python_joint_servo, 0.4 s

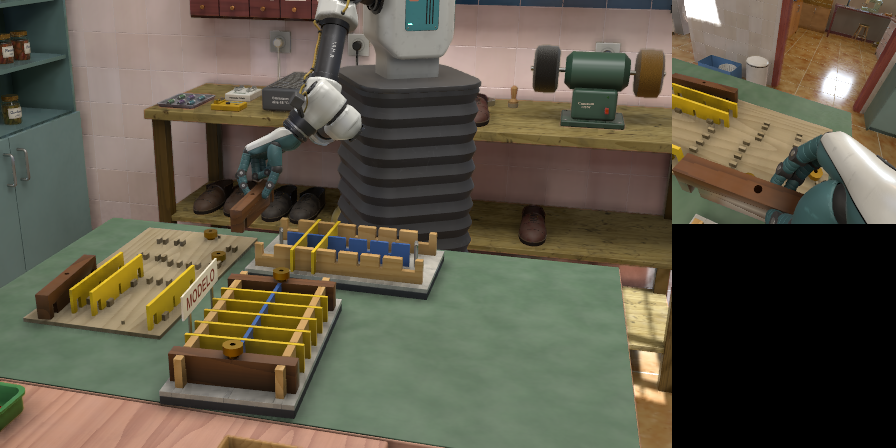R joints 20 18 86 -28 -101 117, 465 -487 139, 37 -23 -90, -51 -86 1, 18, tips 15 31 124, 24 64 125, 6 64 126, -10 38 58, -22 41 51. Torso joints 441. Base. Camera 2040 -749 640, -91 24 -34, 26 97 0
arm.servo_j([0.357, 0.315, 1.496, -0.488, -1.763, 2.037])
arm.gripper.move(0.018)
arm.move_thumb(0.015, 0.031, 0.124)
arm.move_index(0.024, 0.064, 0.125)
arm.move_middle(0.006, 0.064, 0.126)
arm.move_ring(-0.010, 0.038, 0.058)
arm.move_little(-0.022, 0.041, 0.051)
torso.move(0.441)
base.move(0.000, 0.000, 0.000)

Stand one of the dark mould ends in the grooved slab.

arm.servo_j([0.411, 0.168, 1.430, -0.636, -1.771, 2.061])
arm.gripper.move(0.003)
arm.move_thumb(0.017, 0.056, 0.115)
arm.move_index(0.022, 0.051, 0.121)
arm.move_middle(0.006, 0.051, 0.120)
arm.move_ring(-0.010, 0.038, 0.059)
arm.move_little(-0.021, 0.041, 0.052)
